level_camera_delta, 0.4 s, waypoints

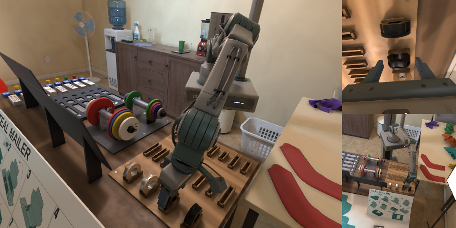R 32 416 348, -16 98 14, -64 1 -77, 72. Base. Camera 471, 3 47 88, 100 -7 0

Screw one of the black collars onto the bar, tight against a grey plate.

R496525502 B500500500
